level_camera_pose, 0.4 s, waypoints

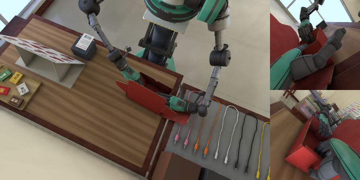R 31 925 371, 11 96 -26, 82 -24 -52, 36, tips 15 25 124, 21 76 126, 4 76 125, -13 74 121, -28 73 109. L 223 967 270, -42 89 18, 82 46 -34, 91, tips 117 -42 41, 21 -144 97, 4 -153 102, -17 -144 98, -41 -124 83. Base. Camera 975, 3 94 34, 100 -3 0
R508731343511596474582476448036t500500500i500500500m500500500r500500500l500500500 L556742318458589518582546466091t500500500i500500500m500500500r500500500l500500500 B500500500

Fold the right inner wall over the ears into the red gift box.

R506733343495599484584495446025t500505499i500493499m500495500l501496500 L556743318458589518582546466092t500500499i510496495l504499498
